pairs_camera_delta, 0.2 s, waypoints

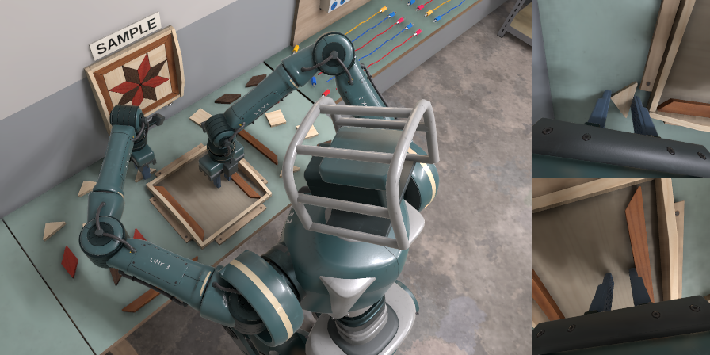R -117 5 1214, -6 54 84, 73 -55 40, 26. L -332 -22 1217, -6 54 84, 62 68 -39, 33. Base. Camera 1051, 6 -54 -84

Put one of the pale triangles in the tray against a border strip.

R: position x=+8 y=-6 z=+5 rotation rx=+0.0 ry=+0.2 rz=+0.5 | L: position x=+0 y=+0 z=-1 rotation rx=+0.0 ry=-0.2 rz=-0.4 grip=-8 | base forward=+1 left=+1 turn_left=+0.0
